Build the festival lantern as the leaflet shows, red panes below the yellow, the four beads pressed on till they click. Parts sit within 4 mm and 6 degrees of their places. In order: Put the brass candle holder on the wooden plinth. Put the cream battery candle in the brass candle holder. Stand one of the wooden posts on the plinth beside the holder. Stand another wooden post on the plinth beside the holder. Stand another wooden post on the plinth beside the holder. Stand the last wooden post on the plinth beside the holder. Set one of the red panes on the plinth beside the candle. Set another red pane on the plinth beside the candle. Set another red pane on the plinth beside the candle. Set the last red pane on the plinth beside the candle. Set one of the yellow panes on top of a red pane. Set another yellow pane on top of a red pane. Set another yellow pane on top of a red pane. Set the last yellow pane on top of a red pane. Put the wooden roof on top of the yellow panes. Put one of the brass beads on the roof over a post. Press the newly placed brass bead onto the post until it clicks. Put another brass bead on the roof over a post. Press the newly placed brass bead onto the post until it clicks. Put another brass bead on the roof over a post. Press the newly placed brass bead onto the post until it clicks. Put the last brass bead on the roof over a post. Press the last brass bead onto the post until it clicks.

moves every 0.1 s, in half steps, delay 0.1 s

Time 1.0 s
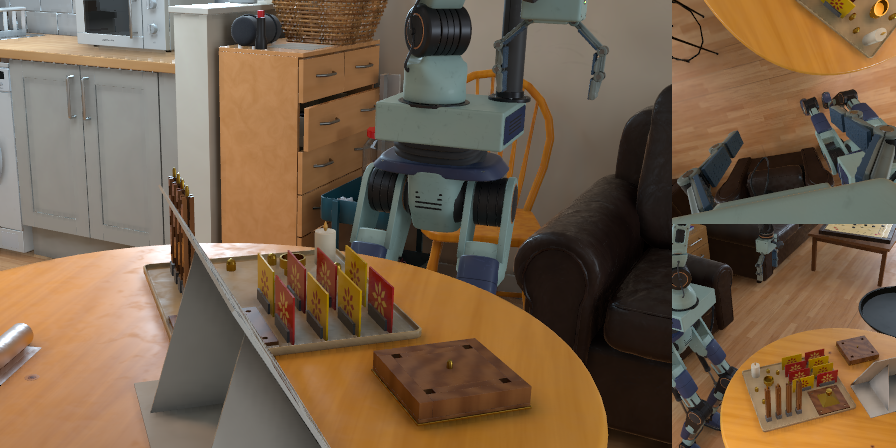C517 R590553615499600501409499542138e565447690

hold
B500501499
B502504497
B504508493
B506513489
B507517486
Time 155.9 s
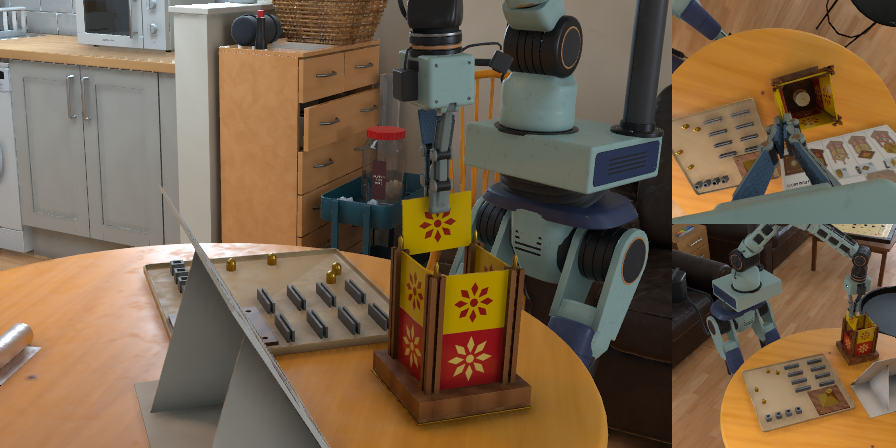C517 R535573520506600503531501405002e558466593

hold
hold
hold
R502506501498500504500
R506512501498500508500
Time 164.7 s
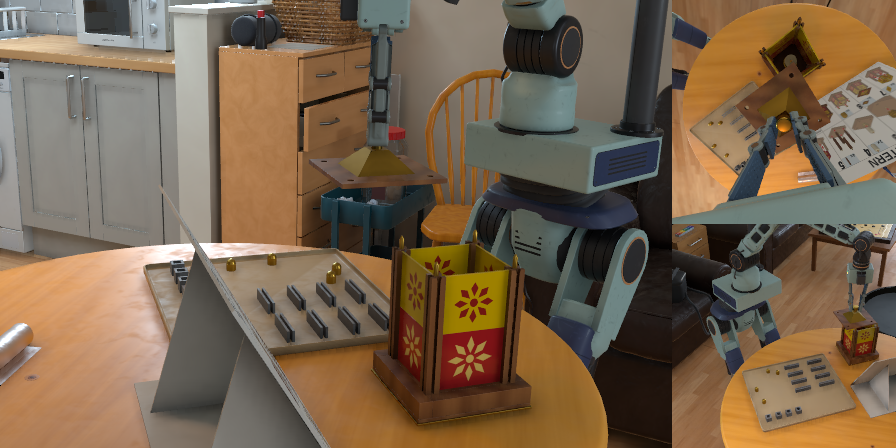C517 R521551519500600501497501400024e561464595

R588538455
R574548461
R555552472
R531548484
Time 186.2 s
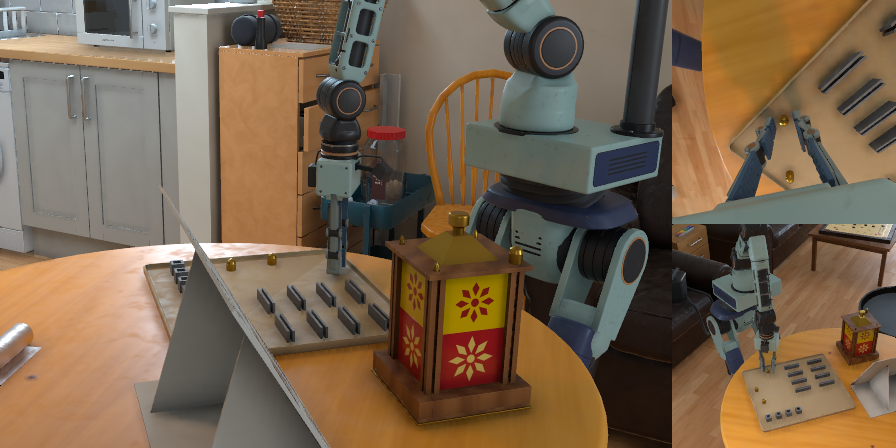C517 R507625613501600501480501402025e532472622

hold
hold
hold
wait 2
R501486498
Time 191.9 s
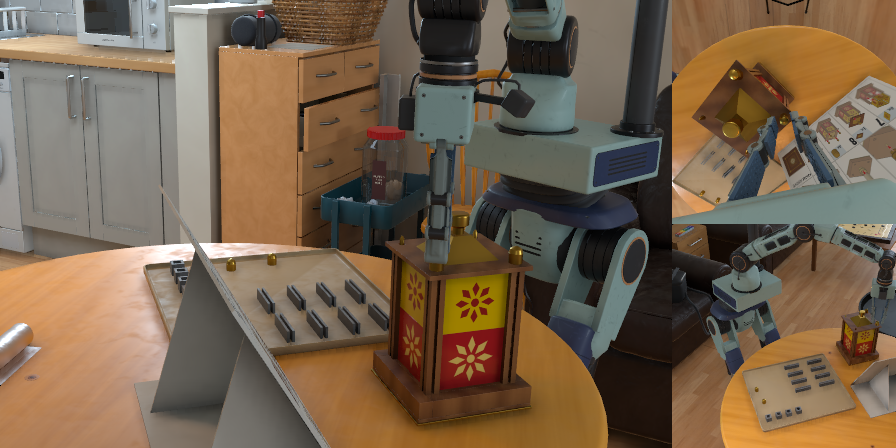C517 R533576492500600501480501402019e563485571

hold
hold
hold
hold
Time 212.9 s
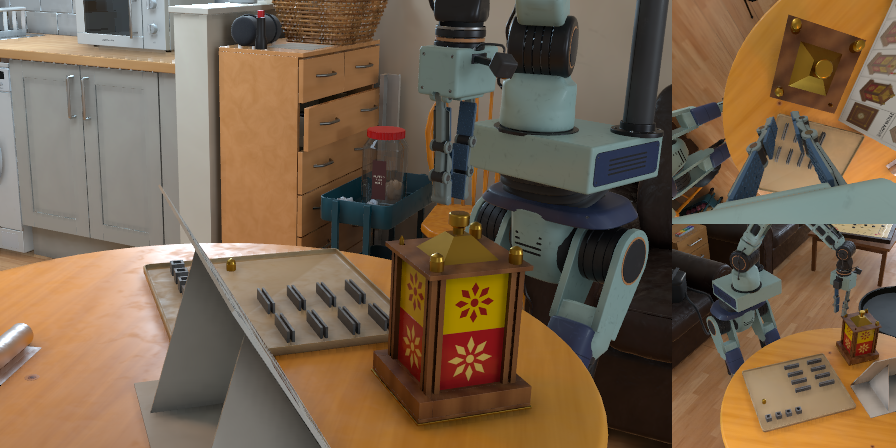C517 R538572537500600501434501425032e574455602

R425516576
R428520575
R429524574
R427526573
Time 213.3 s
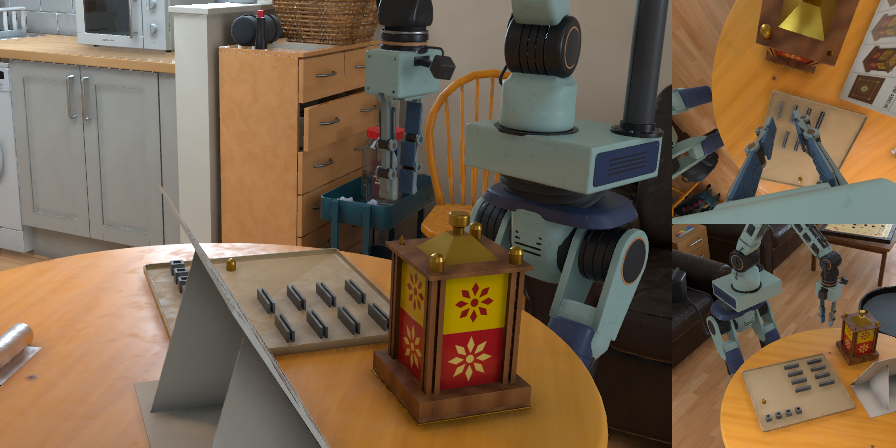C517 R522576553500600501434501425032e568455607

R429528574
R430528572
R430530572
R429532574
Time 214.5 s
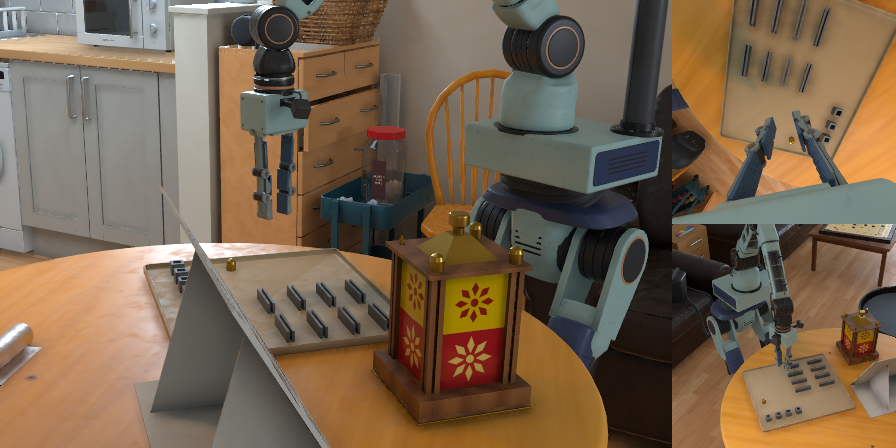C517 R477599600501600500434501425032e537468617

R435550566
R439556563
R448560554e451552518
R459558542e459548510
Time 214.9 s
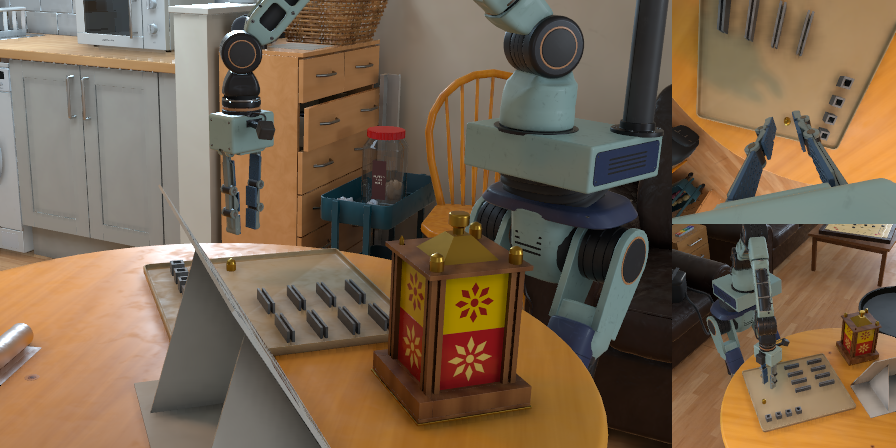C517 R463611613502600500434501425032e525479622

R477546524
R491534509
R497518501
hold
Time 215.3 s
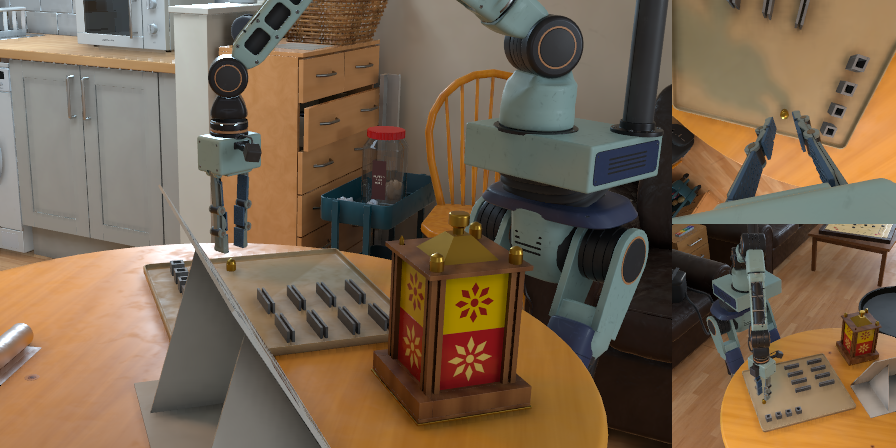C517 R460618616501600500434501425032e520485623

hold
hold
R501514498
R501528498
R501534498
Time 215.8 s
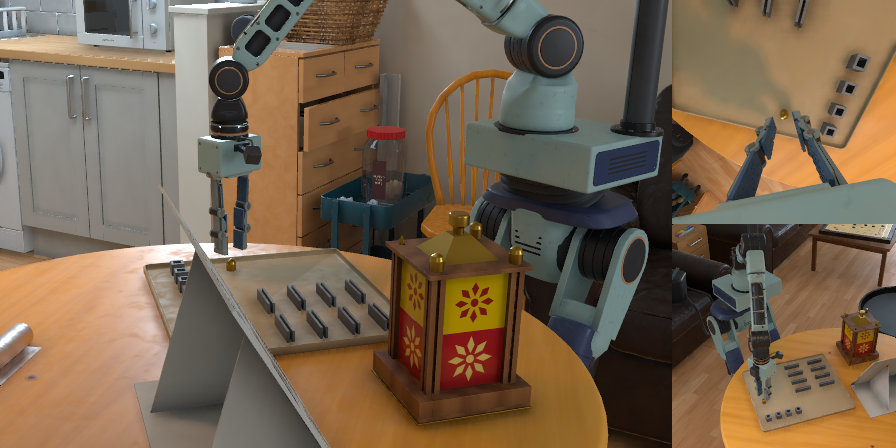C517 R460620616501600500434501425032e519487623

R500530500
R500518500
hold
hold
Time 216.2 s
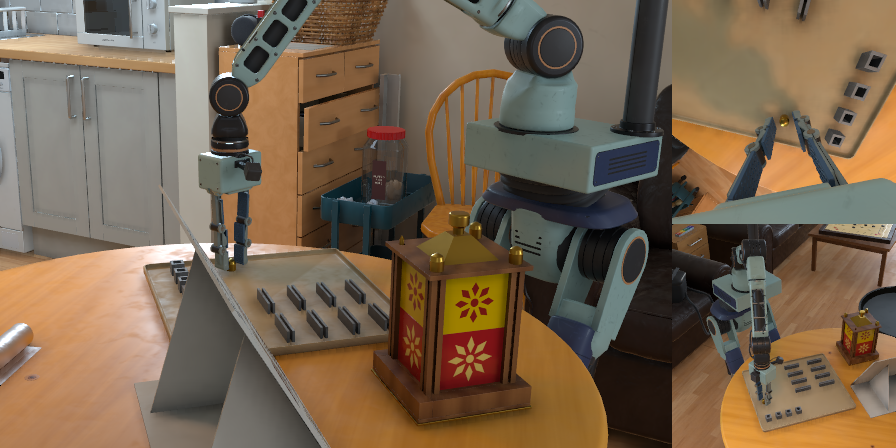C517 R460625616501600500434501425032e517490622

R500500500500500500468
hold
hold
hold
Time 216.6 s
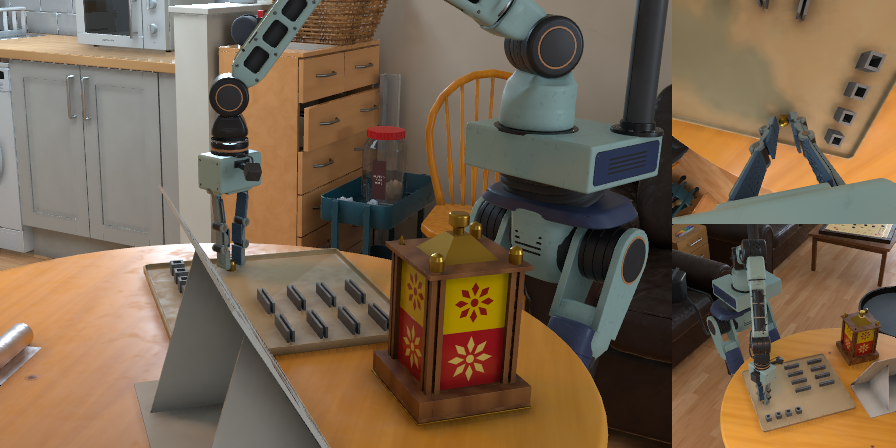C517 R460625616501600500434501425016e517490622

hold
hold
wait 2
R503486499
R505470494
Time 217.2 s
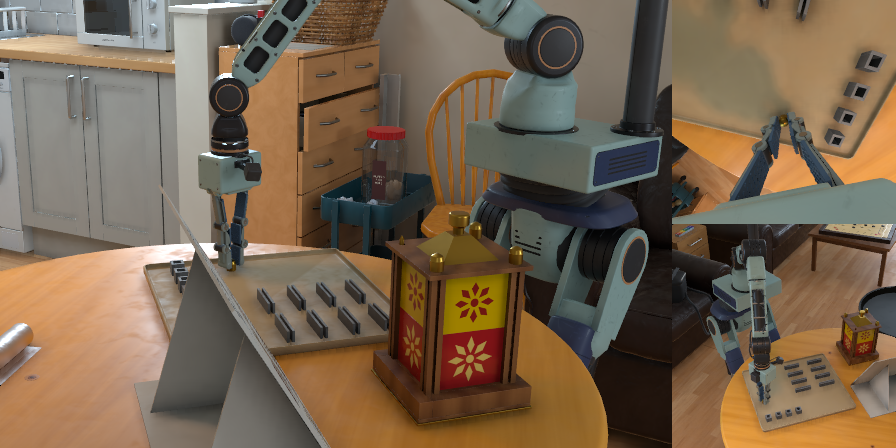C517 R460625616501600500434501425016e518489622

R514450478
R525438459
R536434442
R545436433
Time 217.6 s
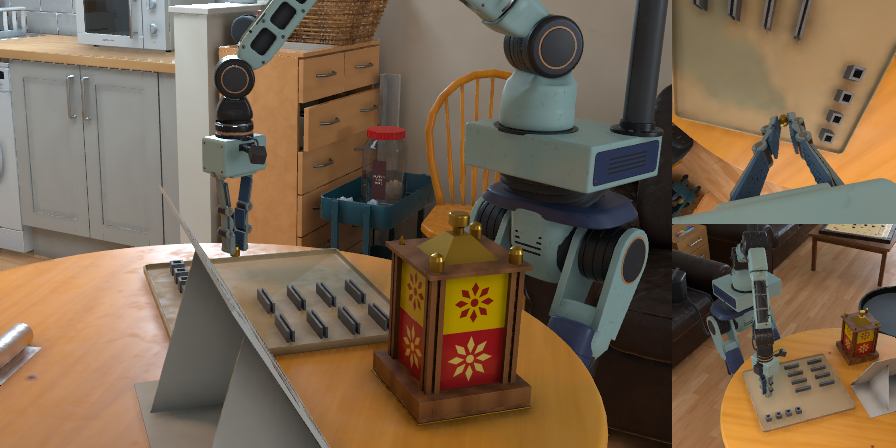C517 R464614610500600500434500425016e525479619

R548440428
R550444424e554462465
R550448424
R552448421
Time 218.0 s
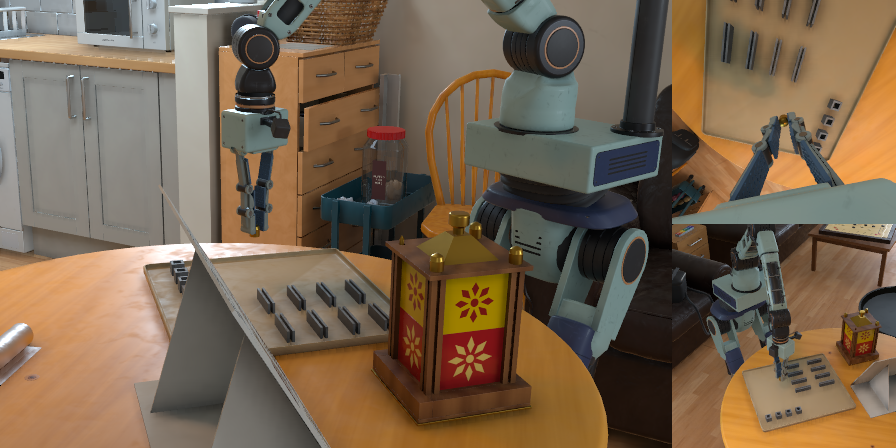C517 R475601594500600500434500425016e537470612

R551452423
R552454421
R553456419
R553456419
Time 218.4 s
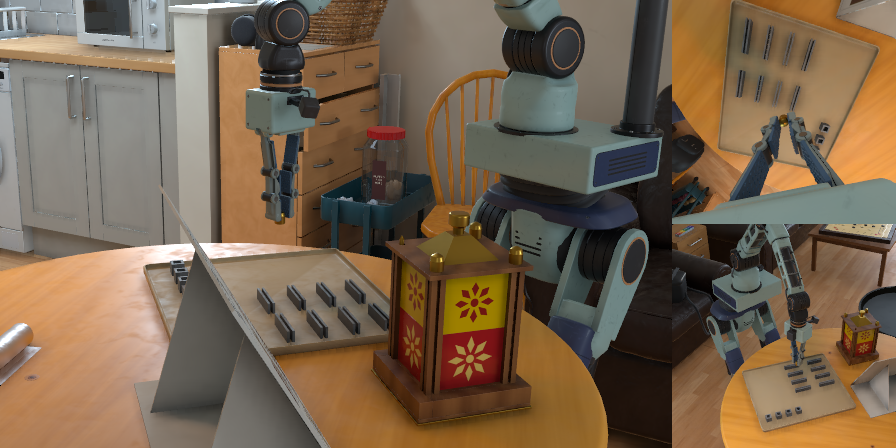C517 R486590577500600501434501425016e548465607

R551458418
R553460419
R553460417
R553462417e536494473
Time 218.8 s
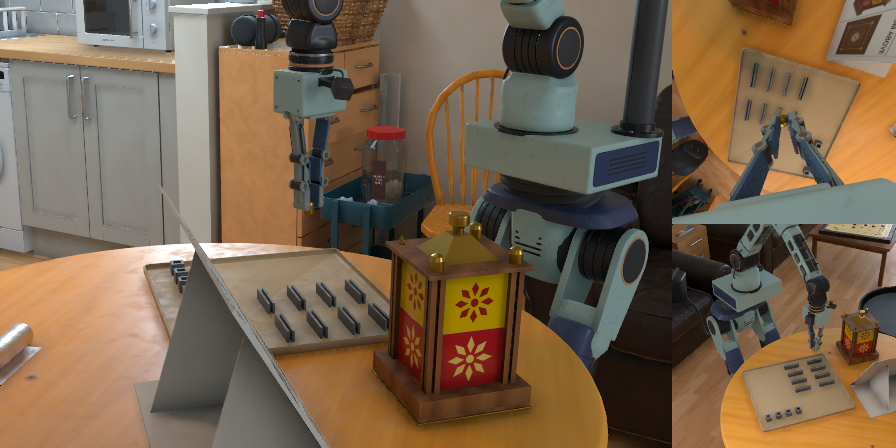C517 R497581559500600501434501425016e555462603

R554464415
R554466415
R555470414
R556474416
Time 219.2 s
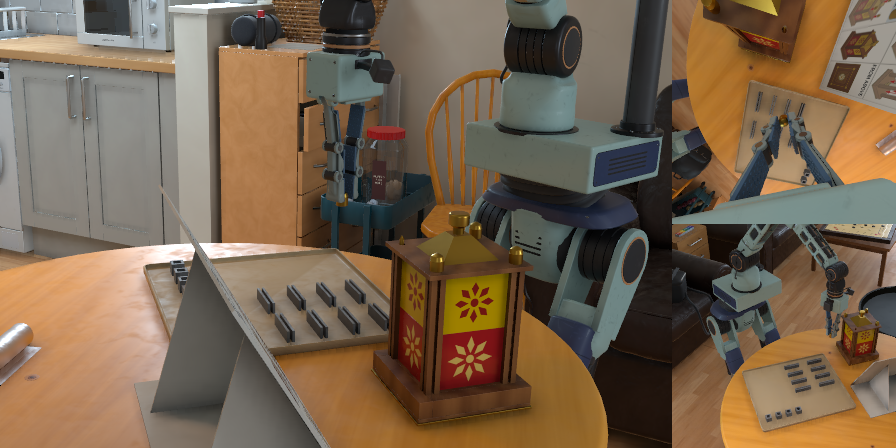C517 R509573541500600501434501425016e562462596

R558478413
R554484415
R546500427
R535516444
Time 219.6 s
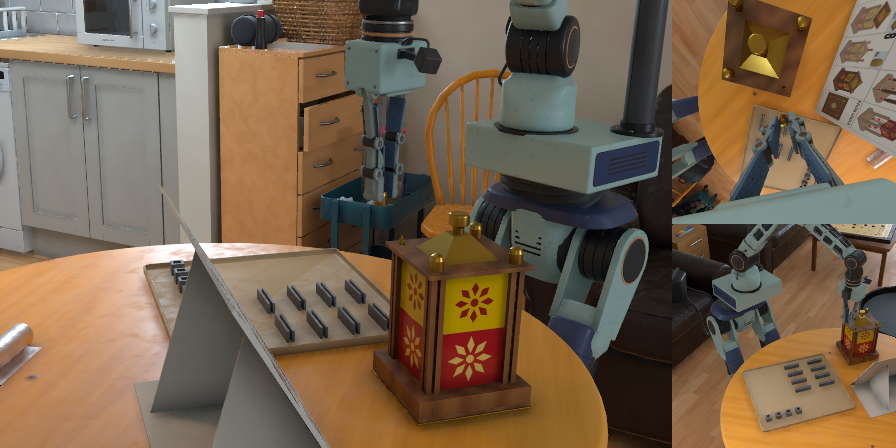C517 R521569523500600502434501425016e565466589

R521526468
R508526488
R501516498
R500504500
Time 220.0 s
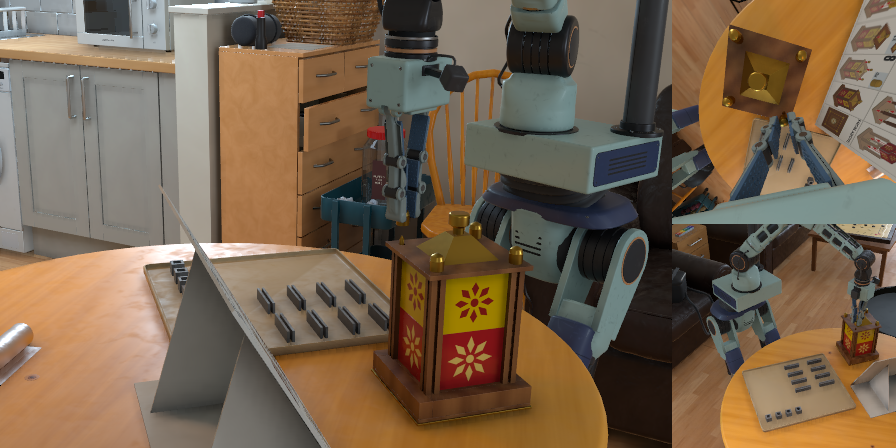C517 R525574517500600501434501425016e565469585

hold
R500500500
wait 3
R500510500
R500520500
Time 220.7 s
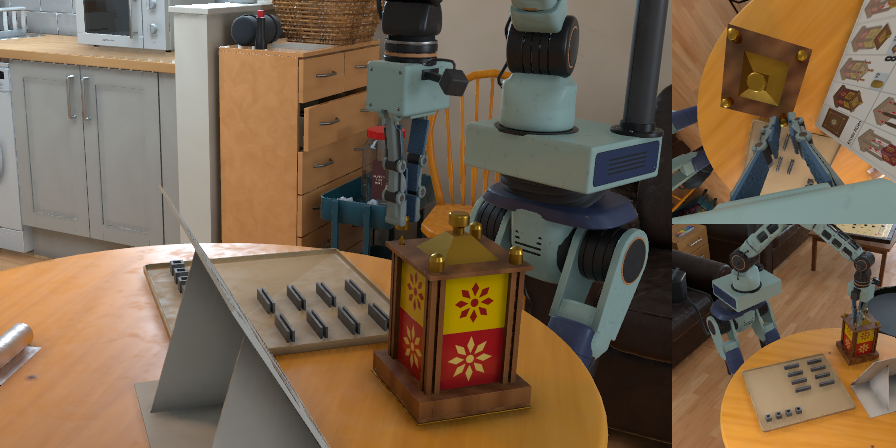C517 R525575517500600501434501425016e565469585

R500524500
R500522500
hold
R500504500
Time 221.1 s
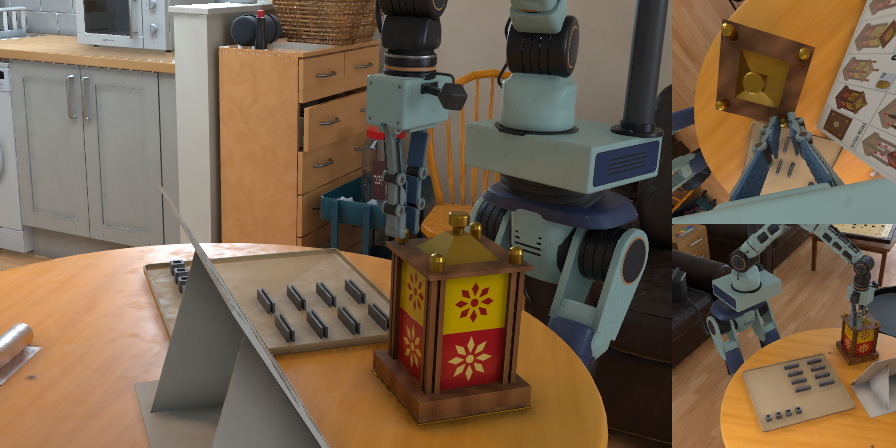C517 R525579517500600501434501425016e564470584

hold
hold
R500502500500500500510
R500502500500500500509
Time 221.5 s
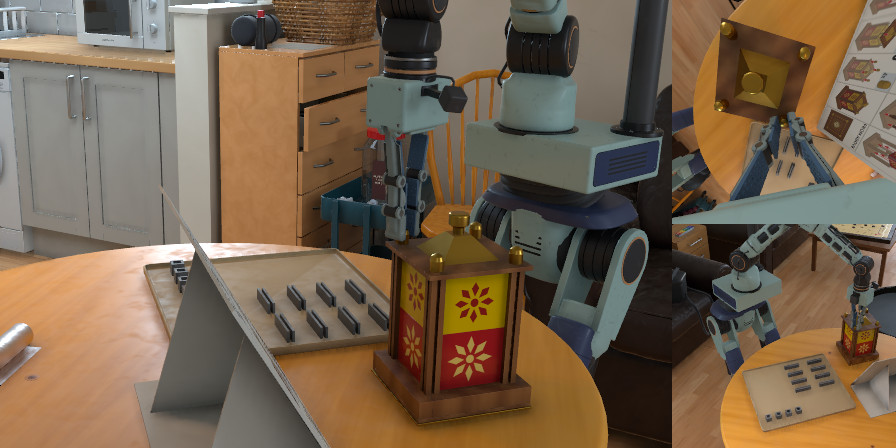C517 R525580517500600501434501425018e564470584

hold
hold
R500492500
R500478500
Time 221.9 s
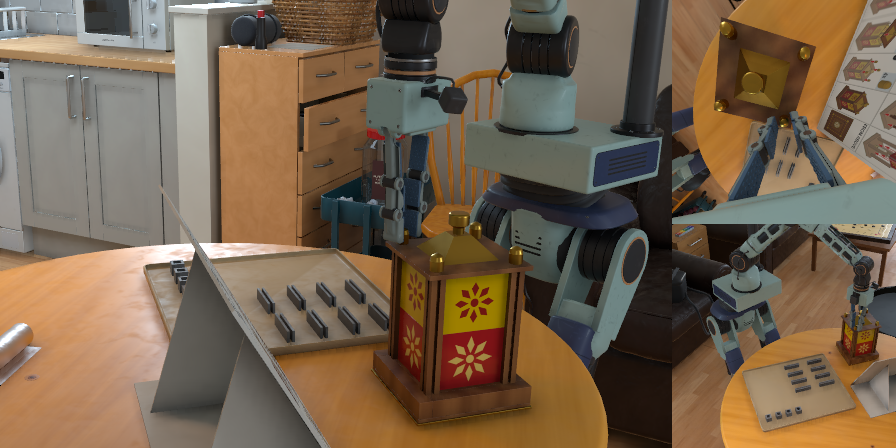C517 R525579517500600501434501425025e564470584

R500474500500500500475
hold
hold
hold
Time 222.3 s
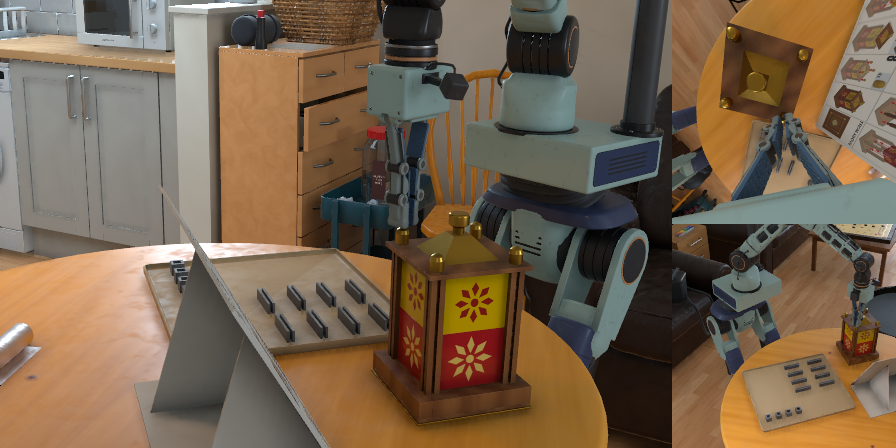C517 R525576517500600501434501425000e565469585

hold
hold
R498506499
R500514500
R500520500
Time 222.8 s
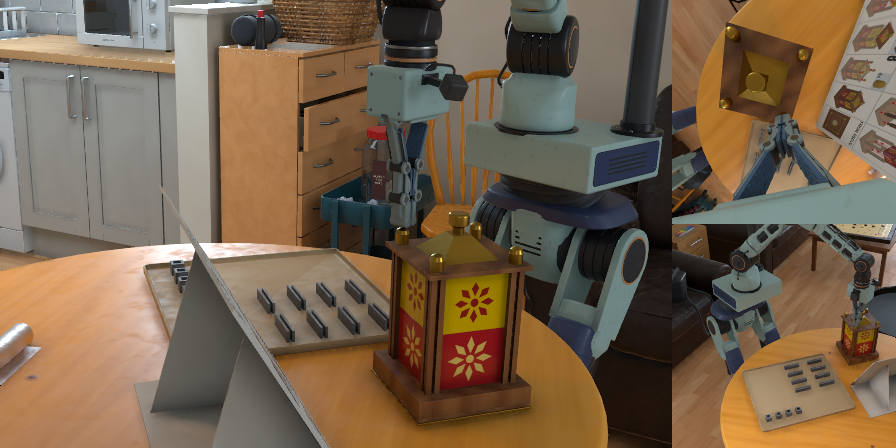C517 R525577517500600501434501425000e565470585

R501524503
R501528503
hold
hold
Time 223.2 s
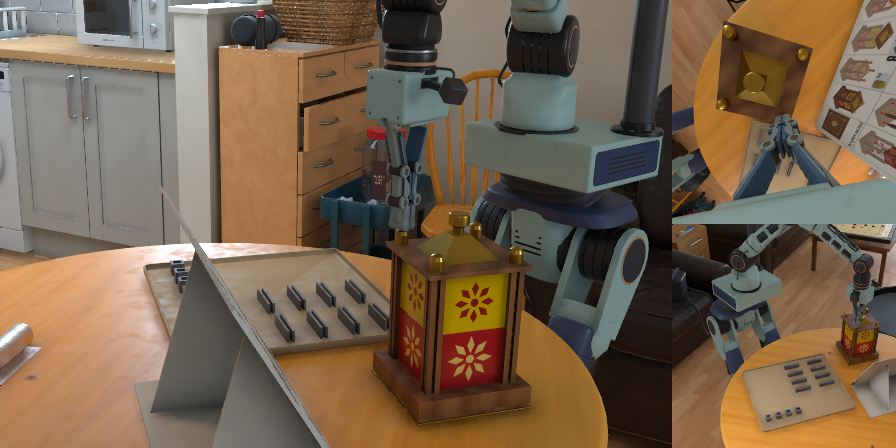C517 R524577517499600500434500425000e564470585

R502518501
R502510501e507502495
R502502501
R502494501502500501519
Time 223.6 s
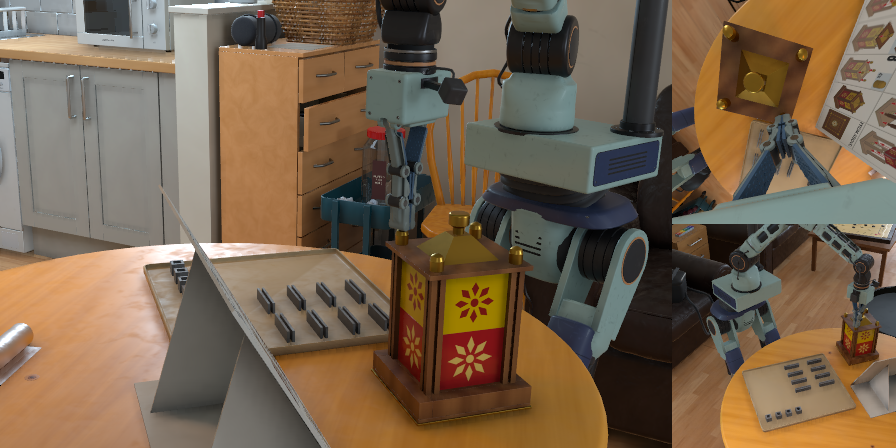C517 R525577517500600501434501425000e565470584

hold
R500494500
hold
hold
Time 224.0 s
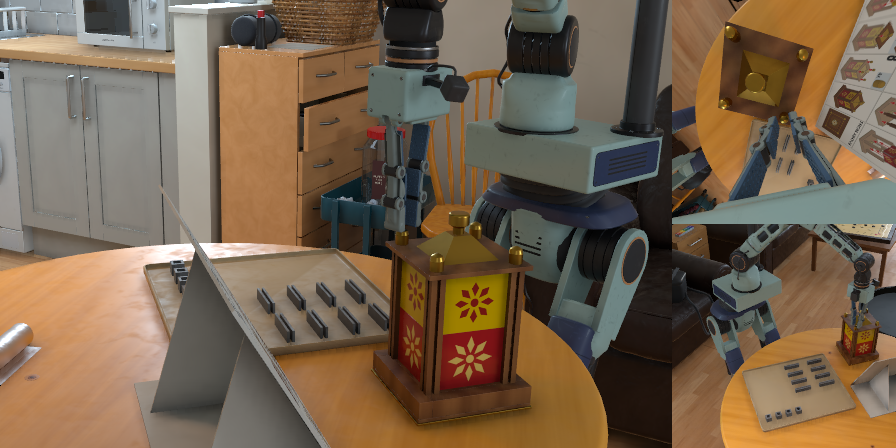C517 R525576517499600501434500425025e566469584

hold
R500504500
R500516500
R499528502
R499520502
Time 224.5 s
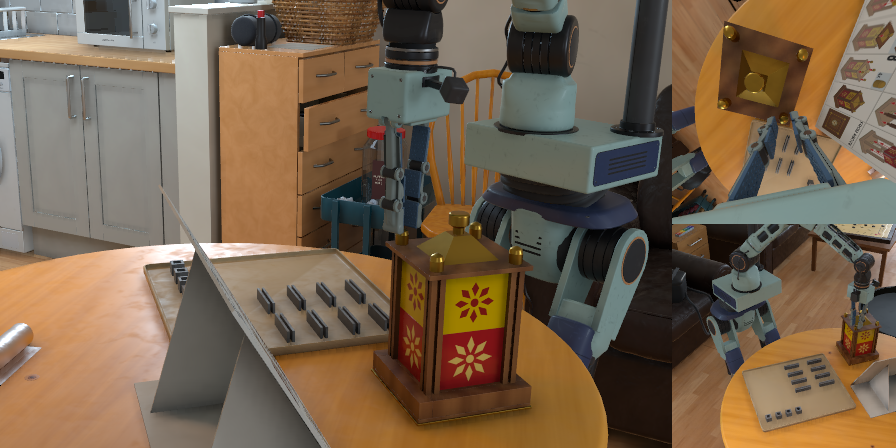C517 R525578517499600501434501425025e565470584

hold
hold
R500500500500500500475
hold
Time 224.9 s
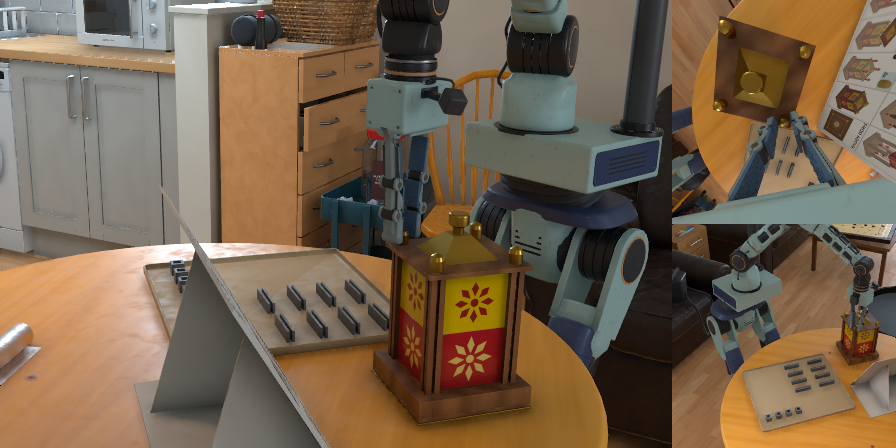C517 R525580517499600501434500425025e565470583

hold
hold
hold
R500496500
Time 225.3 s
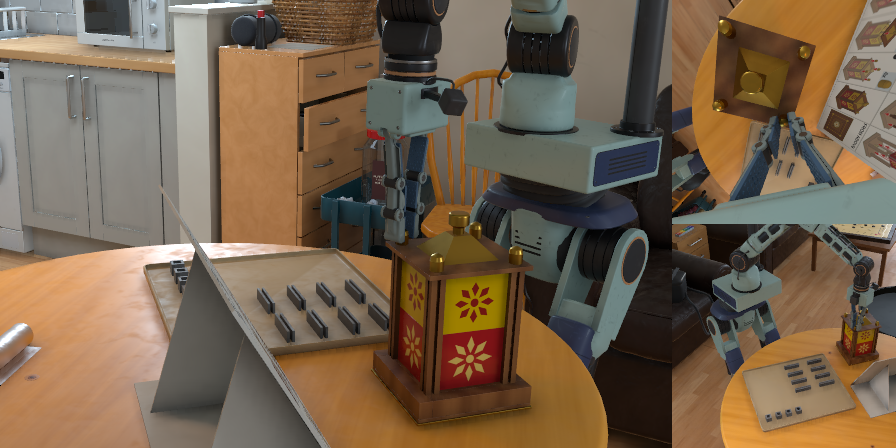C517 R524580517500600501434501425016e565470583

R500490500
hold
hold
hold
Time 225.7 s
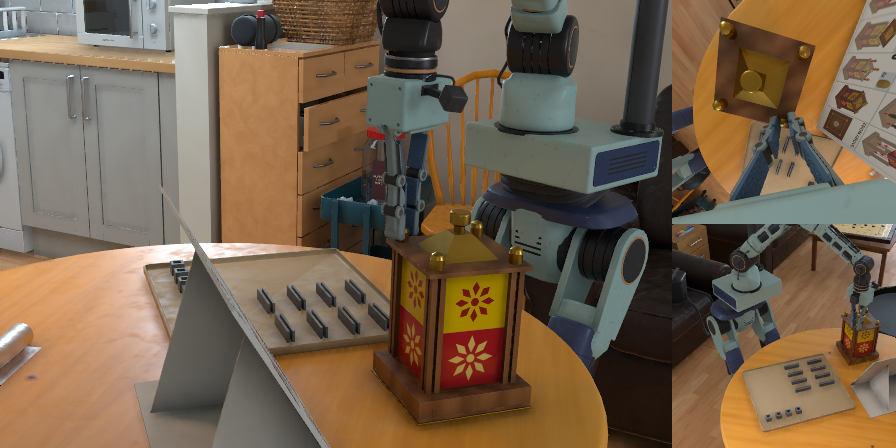C517 R525579517500600501434501425016e565470584

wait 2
R500502500
R500506500500500500512
hold
R502500501
